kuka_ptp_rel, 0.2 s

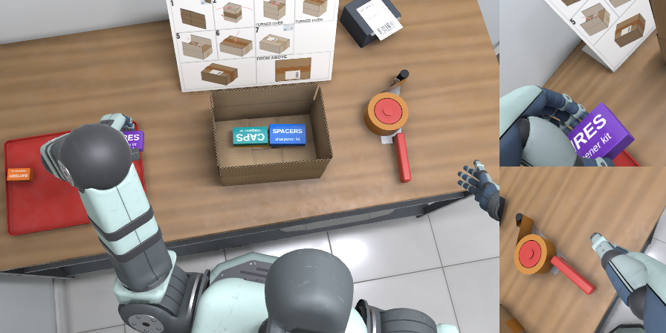R joints 150 99 41 116 64 -11 21, 438 -332 221, 31 88 -36, 43 -47 -77, 24, tips 46 87 62, 22 120 82, 4 127 89, -15 121 82. L joints 148 11 -51 127 -40 1 -22, 389 389 199, -9 -18 -98, -97 -20 12, 40, tips 12 -12 104, 18 -65 105, 3 -65 105, -10 -65 102. Torso joints 782. Base. Camera 110 62 1222, 25 4 -97, 18 -98 1

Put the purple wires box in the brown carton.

R: PTP_REL {A1 0.01, A2 0.02, A3 0.03, A4 0.05, A5 0.03, A6 0.02, A7 0.03}
R: GRIP(24.3)
L: PTP_REL {A1 0.59, A2 -7.73, A3 6.84, A4 0.31, A5 2.33, A6 0.17, A7 9.97}
L: GRIP(25.0)
